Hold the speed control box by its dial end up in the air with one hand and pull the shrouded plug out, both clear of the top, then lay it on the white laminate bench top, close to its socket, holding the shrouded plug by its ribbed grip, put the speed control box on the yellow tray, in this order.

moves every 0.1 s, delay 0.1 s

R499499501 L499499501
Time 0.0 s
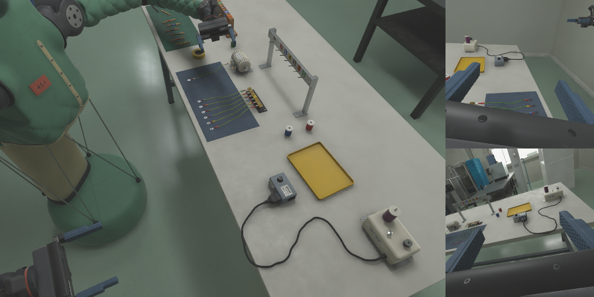C554 R444657301589507545544508411110e280706278 L498668491519507402403514482110e400688633

R499496501 L499497501
R499491501e502491498 L499492501e502495498
R499485500e502484499 L499485501e502488498
R498479501e501478499 L499479501e502482498
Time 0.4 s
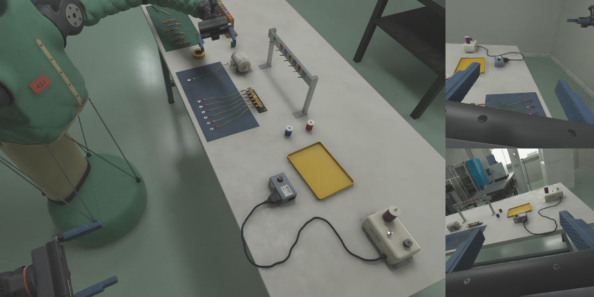C554 R444654301589507545544508411110e281705278 L498665491520507402403514482110e400687633

R498474501e502474497 L498474501e503479499
R499472501e503474496 L498473501e504479499
R499475500e503476497 L499476501e503481498
R499478500e502477498 L499479501e503482498
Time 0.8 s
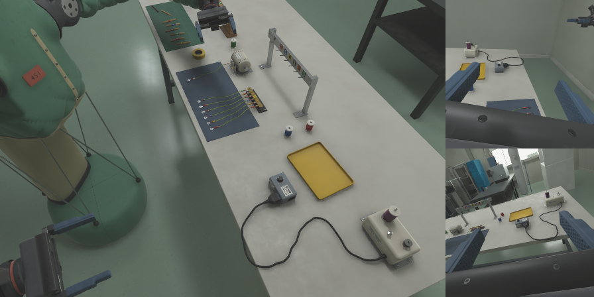C554 R443643301589507545544508411110e281693277 L498654491520507402403514482110e401675633

R499479501e502478498 L499479501e503483498
R499480501e502479499 L499480501e503484498
R499479501e502478499 L499478501e503482498
R499478501e502477499 L499478501e502481498
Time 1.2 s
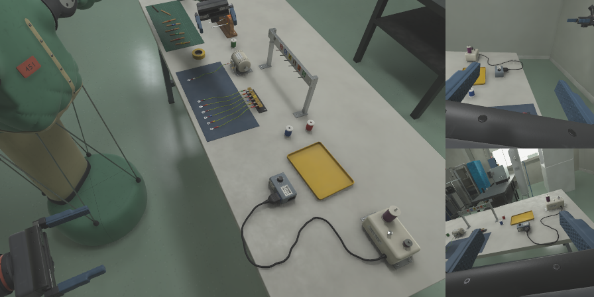C554 R444634301589507545544508411110e281684278 L498645491519507402403514482110e401667633

R499477501e502476498 L498478501e502481498
R499477500e502476498 L498478501e503481498
R499479500e502477498 L499479501e503482498
R499481501e501479499 L499481501e502484498
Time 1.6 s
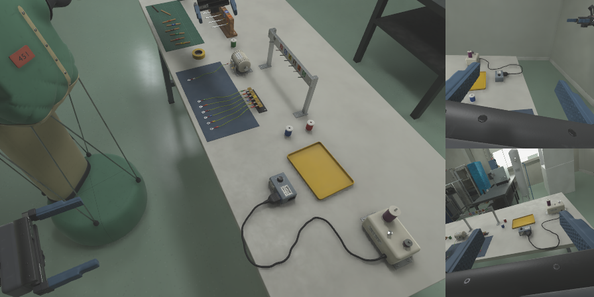C554 R444626301589507545544508411110e281677278 L498637491519507402403514482110e401659633

R498486501e500482501 L499486501e501487497
R498492501 L499492501e501495498
Le502499499
hold
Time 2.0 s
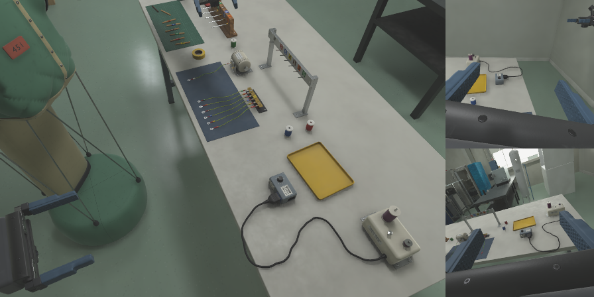C554 R443622301589507545544508411110e280671278 L498633491520507402403514482110e400653633

L499498501
hold
R499498501500500500460 L498499500500500500470
R507503501500500500460 L501504493501499500500
R518510500499500500460 L506511484502499501500
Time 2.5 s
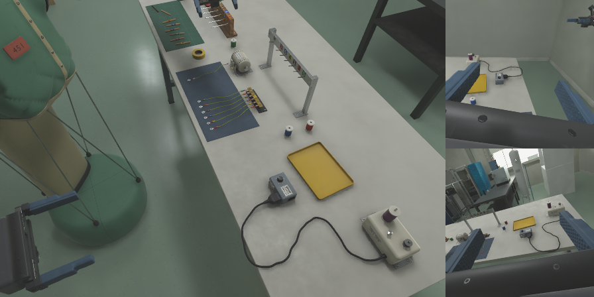C554 R444622301589507545544508411110e281670278 L498633491520507402403514481093e401653632

R531519501499500501500 L513519472504498502500e528519481
R539525502499500502460 L517525464506497503500e534535470
R538524503499500502469 L515524463505497503500e533531470
R532519504499500501500e525472483 L512520469504498503500e528517476
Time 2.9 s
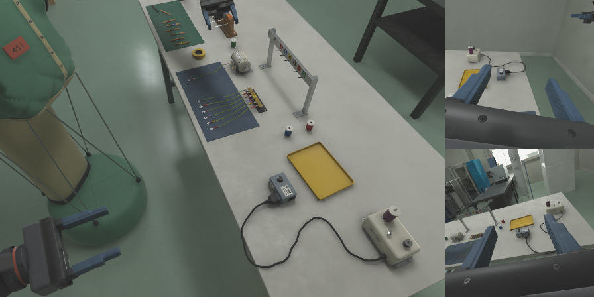C554 R456630302589509545544508411066e288665273 L504641480522513403403512480080e410661625

R528516506498500501500e525474485 L510518472504498502500
R526515507498500502500e529484489 L509518474505498502500
R527516507498500502500e533503495 L510518475504498502500
R527515508498500502500e536522502 L511517476504498502500
